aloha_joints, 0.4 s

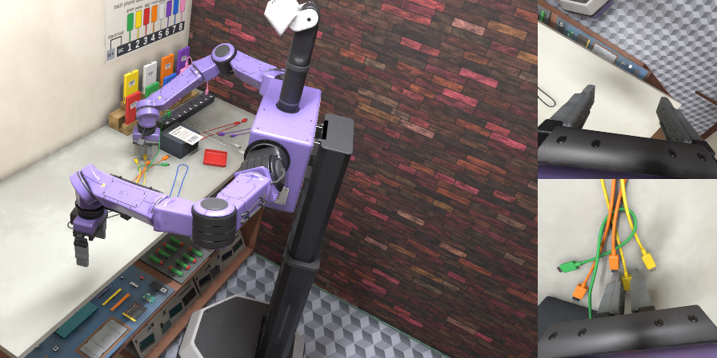R joints 91 39 56 84 72 68 -81, 538 -253 14, 2 -6 -100, 95 30 0, 15. L joints 148 76 24 108 -53 -93 51, 450 420 199, 0 0 -100, 0 100 0, 94. Torso joints 824. Base. Camera 32 1331 1215, 2 -80 -59, -97 -15 18
[2.578, 1.320, 0.415, 1.879, -0.932, -1.618, 0.893, 1.00, 1.580, 0.684, 0.974, 1.467, 1.253, 1.192, -1.407, 0.16, 0.824, 0.000, 0.000, 0.000]

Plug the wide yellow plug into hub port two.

[2.579, 1.322, 0.414, 1.879, -0.933, -1.619, 0.893, 1.00, 1.617, 0.711, 0.968, 1.514, 1.247, 1.215, -1.404, 0.00, 0.824, 0.000, 0.000, 0.000]
